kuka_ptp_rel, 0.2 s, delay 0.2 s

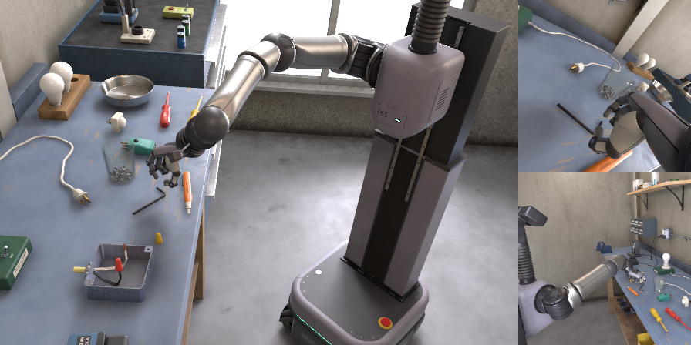R joints 106 16 53 48 84 81 -60, 679 -207 943, 24 3 -97, 10 -99 0, 11, tips 14 23 90, 14 57 92, 6 37 62, -9 34 55. Torso joints 724. Camera 1137 507 1612, -58 -54 -60, -72 70 7

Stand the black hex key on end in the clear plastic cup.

PTP_REL {A1 -1.13, A2 0.06, A3 -0.54, A4 0.54, A5 -0.82, A6 -1.38, A7 1.15}
GRIP(11.3)
